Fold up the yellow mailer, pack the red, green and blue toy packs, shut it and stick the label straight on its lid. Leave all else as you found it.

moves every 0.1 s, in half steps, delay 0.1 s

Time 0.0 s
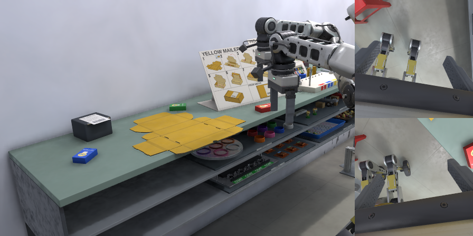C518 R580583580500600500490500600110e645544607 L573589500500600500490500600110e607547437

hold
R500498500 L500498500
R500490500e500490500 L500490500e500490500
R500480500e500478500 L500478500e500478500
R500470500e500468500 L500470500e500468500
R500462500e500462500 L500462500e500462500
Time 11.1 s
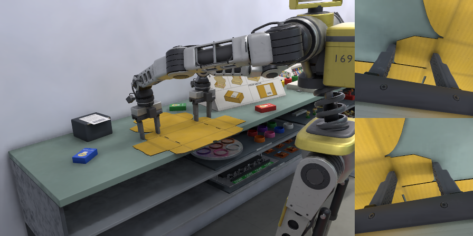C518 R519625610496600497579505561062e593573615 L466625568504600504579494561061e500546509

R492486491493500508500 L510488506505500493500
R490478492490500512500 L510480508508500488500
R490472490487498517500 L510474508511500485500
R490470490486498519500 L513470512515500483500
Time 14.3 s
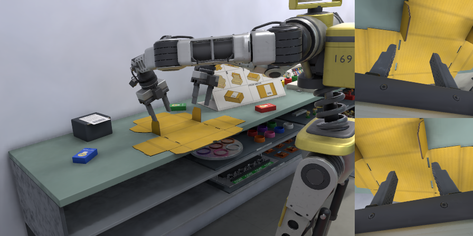C518 R519605595476595482575530558060e600574619 L480605564523596518575470559060e493536489

R580522444511500483500 L534522409489502515500
R580522444511500485500e520514500 L534522409488502513500
R579522448511498485500e515496511 L534520411488500513500
R568518455507498486500e506482519 L528516422488500511500
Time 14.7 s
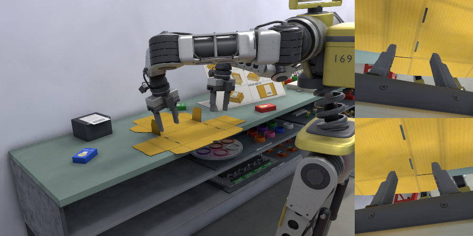C518 R537609583487599491578516560060e605578618 L487610544512599511578484560060e492532471

R552512466506500489500e500476518 L522514440491500508500
R529508482e498482511 L512508469495500505500
R509502494 L504502491
hold
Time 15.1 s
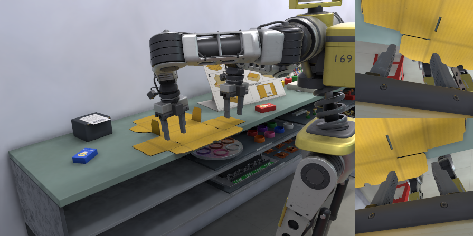C518 R548612576494600496579507561060e606575622 L491612531505600505579493561060e493531462

R500500500500500500500
hold
R500504500 L500504500
R500520500 L500520498
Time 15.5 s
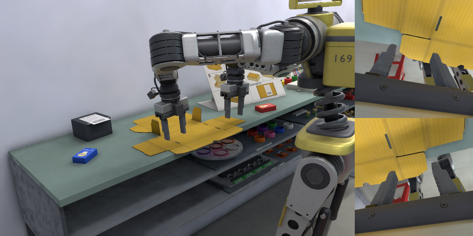C518 R548612576494600496579507561060e606574622 L491612531505600504579493561060e493531462

R500538498 L500538498
R500550498 L502550498
R500550498 L504552499
R500538500 L504538501
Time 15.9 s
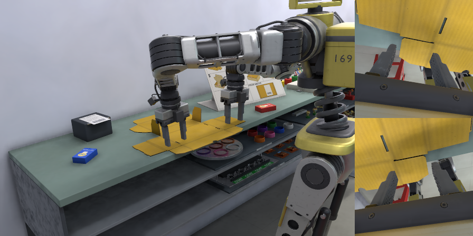C518 R548620575494600496579507561060e608577621 L492619531505600504579493561060e493534464

R498522498 L502522502
R493510495 L505510505
R490504490 L510504508e498498511
R485504489 L512504510e498496511
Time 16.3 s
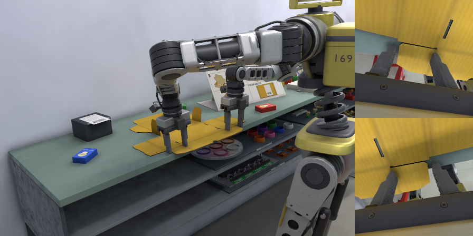C518 R548625575495600496579506561061e609579620 L492625531505600504579494562060e493537465

R485502489 L514504509
L510502506
R490498492 L508500507
R492494491495498505500 L508494507503500495500
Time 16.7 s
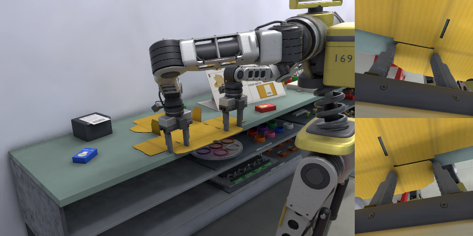C518 R547625574496600497579505561062e606579618 L493625532504600503579495562062e492536467

R492486491493498508500 L510488506505500493500
R492478493490500512500 L510478506510502488500
R490472492487500517500 L512474508513502483500
R488468490486500519500 L512470510515500483500
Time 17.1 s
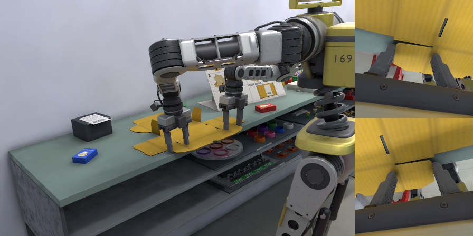C518 R547623574493600494579509561062e608579619 L493623532507600506578491562062e493535465

R487466488484500522500 L515468511516500480500
R485466487482500522500 L517468513518502478500
R480468484482500522500 L519470514518502478500
R477470480482500522500 L524470517518500478500
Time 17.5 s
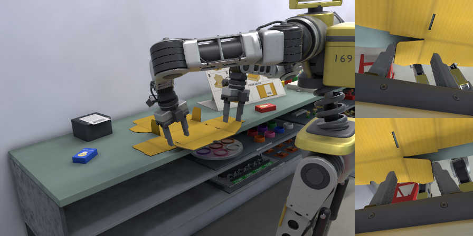C518 R546616573481597485577524560062e614578622 L495616533519597515576475560062e494535459

R473470479482498522500 L527472521518500478500
R470478476482498522500 L531478522518502478500
R468484476482500522500 L532484524516502478500
R468492474484500520500 L534492525514502479500
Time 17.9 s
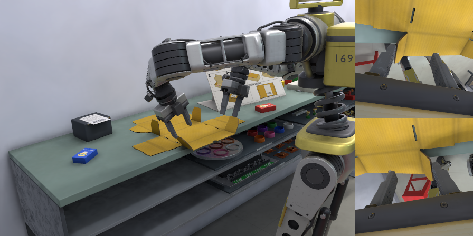C518 R542609570467591475572541556061e617578623 L499609536532591526572459556060e495536455

R468500474485500517500e507512492 L534502525514500481500
R468512476488500513500 L532512524511500485500
R471522478492500510500 L529522522508500488500e497512513
R475534481 L527534519
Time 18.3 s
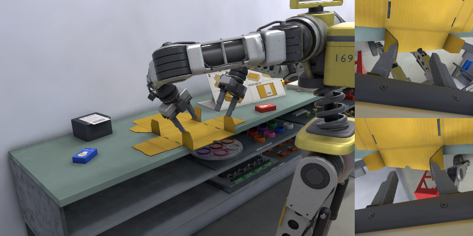C518 R535606565456584467566555552058e617580622 L505606541542584534566446552057e495538456

R475524481 L523526520
R482526483 L521526514
R485530487498500500500 L515528511
R489530494 L510530508
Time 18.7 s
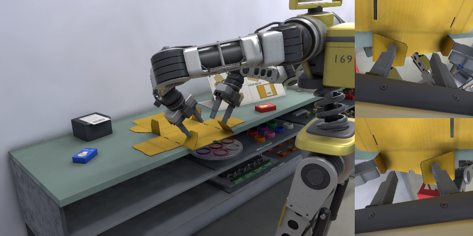C518 R530612561455582465564557551060e614584618 L510613545545582535565443551060e494541459

R493526495 L505528505
R498520498 L502520502
L500508500
R510482506505500495500 L490480494497500505500
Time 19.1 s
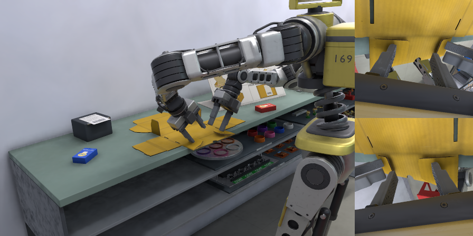C518 R529618560455582464564557551060e614586616 L512618546545582535565443551059e494543462

R519456514510500488500 L481454486492500510500
R528434525514500481500 L469434478486500519500
R539430537519500475500e476476513 L457432470481500525500e500440492
R544450560521500473500e479448533 L433452472477500527500
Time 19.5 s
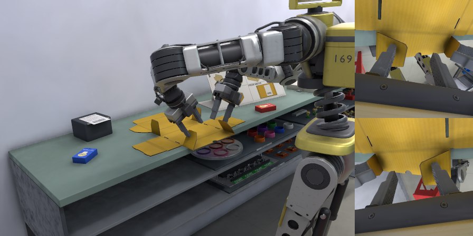C518 R532610563462587470569548554060e611581618 L508610544538587530569451554060e494537459

R544476583521500473500 L409476479477500527500
R542496601521500473500 L394496484479500525500
R541508604519500475500 L391508487482502522500
R536526599516500480500 L396528490486502519500
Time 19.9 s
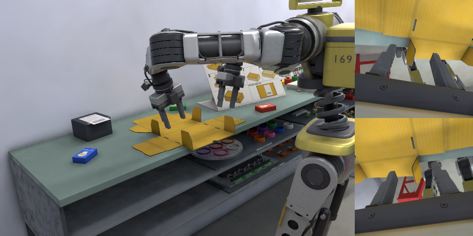C518 R542603579480597485576525560060e610572626 L489603538519597515576475560060e493530462

R530540592513500483500 L403542494487500517500e494506546
R525542577510500488500 L420544497490500512500
R517534560507500492500 L438534499494500510500
R511520532503500495500 L467520497
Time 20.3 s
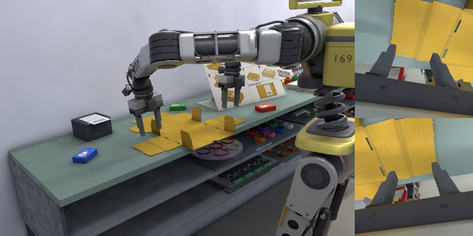C518 R549610599492600494578510561060e618568630 L469610537508600506578490561060e492531471

hold
R500500500
hold
R498502500 L500504502
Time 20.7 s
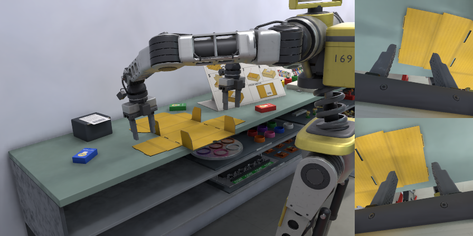C518 R550613603495600495578507562060e620568631 L464612536506600504579493561060e492533473

R498518498 L498520500
R498538498 L498540500
R496550501 L498550500
R496550501 L498550502
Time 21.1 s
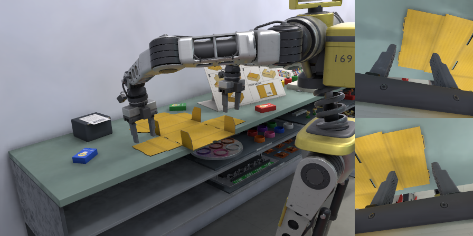C518 R550617603495600495578507562060e620569630 L464617536506600504579493561060e492535474

R498538500 L500538502
R498522498 L503524503
R493510495 L507510505
R490504492 L510504508
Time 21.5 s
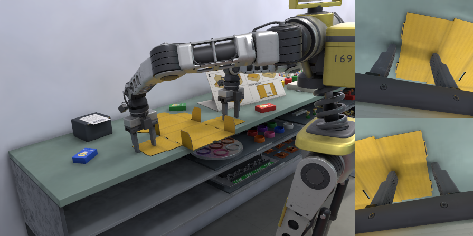C518 R549625603495600495578507562060e620572628 L464625537506600504579493561060e492540477

R485504489 L512504510500500500500
R485504489 L513504512
R490502492 L510502508
R492500493 L508500507
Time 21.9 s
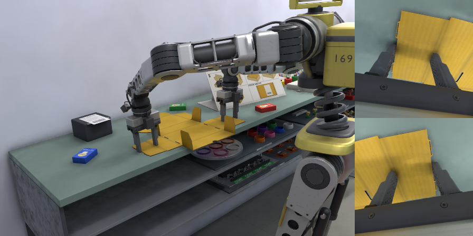C518 R547625602496600497579505561062e618573627 L466625538504600504578494562061e492539477

R492492493495498507500 L507492505505500493500
R492484493492498510500 L508484507508500490500
R492474493489500515500 L508476509511502485500
R492468491486500519500 L510470508515502483500
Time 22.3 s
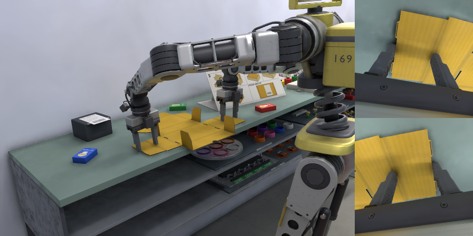C518 R547624602494600495578508562062e619573628 L466624538507600506578491562062e492539476

R489464488483500524500 L513466512518500478500e502494481
R484462485481498525500 L517462515519500475500
R480460482479498525500 L522462518519502475500
R475462479479500527500 L527466521519502475500
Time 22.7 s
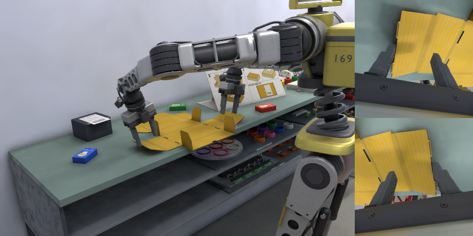C518 R546617601480597485576525560062e626571630 L466616539520597516576474560062e492538473

R468468474479500527500e519500502 L532470526519502473500
R465474473479498525500 L536476527519500473500
R465484471479498525500 L537486529521500473500
R465494473481500525500 L535494527519502473500
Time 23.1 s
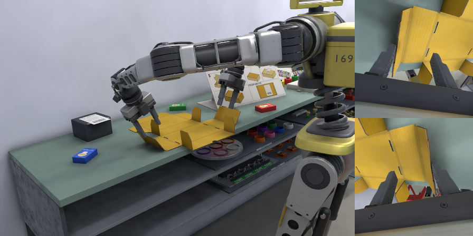C518 R542608598465589472570545555061e630570630 L471608542534590528570456555060e492539471

R468502474482500522500 L532504526517502476500
R473510477485500517500 L529512522514500481500
R480520484 L520518516
R490526490498500500497 L512524510502500498497
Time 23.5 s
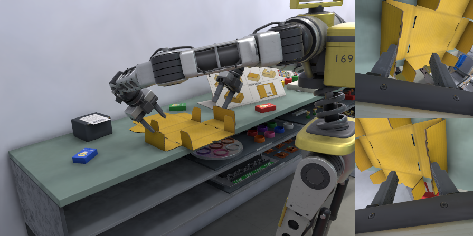C518 R536606593451579463562561549059e632573629 L477606547548579538562439549059e492543471

R500518500505500495500 L500520502495500507500
R512526510513500485490 L490528490487500515489e499488506
R515528513516500480500 L483528487484500520500
R517524515516500478483 L481524486484500522484
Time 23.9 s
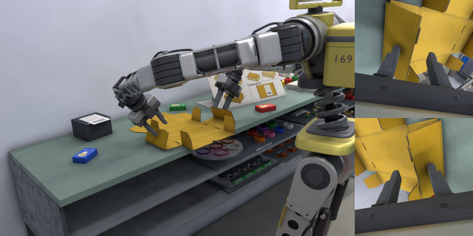C518 R536612593456583466565556551046e630575628 L477612547544583534565444551046e492544472

R521520514517500476500 L480520484483500524500
R522518516519500475470 L480516484481500525470
R520514516518500478500 L481514486482500522500
R515512513513500483500 L486512491487500517500
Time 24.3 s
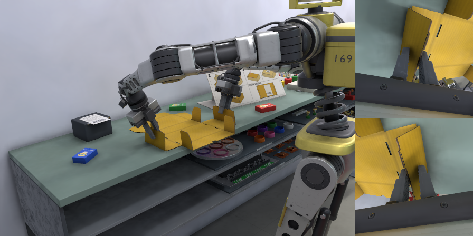C518 R540616597472593478573536558013e625573628 L472616543528593522573464558012e492540473

R505510505506500490500 L495512495493502508500
R500508500 L500510500
hold
hold
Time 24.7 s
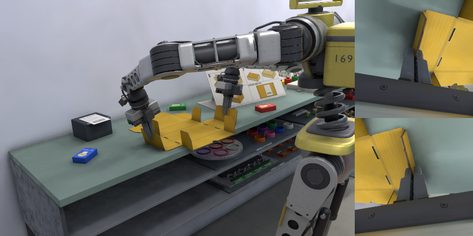C518 R543617599480597485576525560002e622572629 L470617541519597516576475559002e492538474

hold
R495494497505500495500 L507496505495500505500
R490480492510500488500 L510482508488500511500
R483466489511500485500 L515468511487500515500e497464513
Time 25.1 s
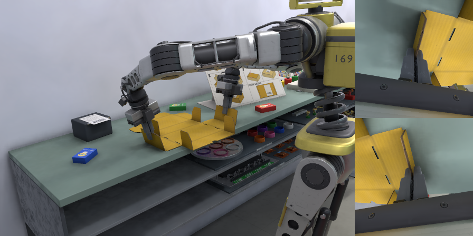C518 R543617599482597486577523560002e621572629 L470617541518597515577477560002e492538473

R481460486511498485500 L521462514489500515500e499460516
R475460479511498485500 L527460521488500513500
R470462476511500485500 L530462524488500513500
R467466472510500488500e429466485 L535466527490500510500
